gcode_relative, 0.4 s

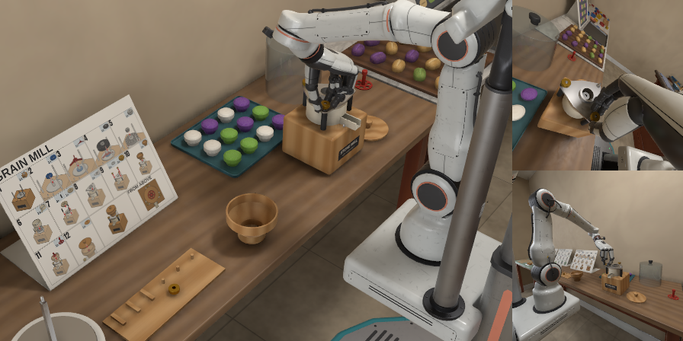R 471 -114 217, -2 1 -100, -18 -98 0, 24, tips 20 43 176, 34 89 178, 9 89 178, -14 58 86, -30 58 77. Base. Camera -419 1211 1275, 50 -59 -63, -76 -65 1

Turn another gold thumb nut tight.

G91 G1 X-1.2 Y-0.3 Z-0.1 A0.7 B-0.5 C41.3 S17.6
M100 (thumb) 1.4 5.3 0.0
M100 (index) 0.0 -5.0 -0.1
M100 (middle) 0.0 -4.1 0.2
M100 (ring) 0.3 -1.4 7.8
M100 (little) -0.8 -2.4 7.4
